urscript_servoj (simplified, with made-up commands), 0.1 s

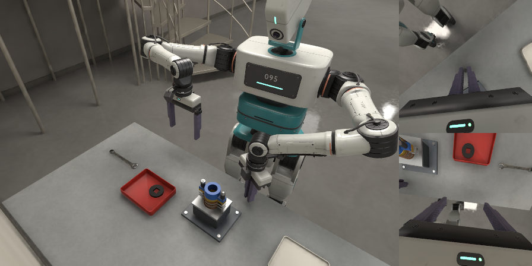R joints 105 61 -92 124 -77 95 -109, 361 -241 1037, 0 0 -100, -12 -99 0, 116. L joints 96 24 -112 106 -90 69 46, 403 73 880, 0 0 -100, 58 82 0, 12. Torso joints 396. Base. Camera 1011 228 1671, -66 -41 -63, -53 85 1
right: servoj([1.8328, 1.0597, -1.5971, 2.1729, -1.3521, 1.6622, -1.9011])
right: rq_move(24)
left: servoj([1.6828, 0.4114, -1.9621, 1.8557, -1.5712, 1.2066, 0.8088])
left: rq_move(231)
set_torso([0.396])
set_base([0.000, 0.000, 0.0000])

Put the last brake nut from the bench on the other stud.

right: servoj([1.8367, 1.0587, -1.5944, 2.1711, -1.3472, 1.6663, -1.9012])
left: servoj([1.7926, 0.4271, -1.9251, 1.8848, -1.4566, 1.2609, 1.0812])
left: rq_move(255)
set_torso([0.393])
set_base([0.000, 0.000, -0.0003])
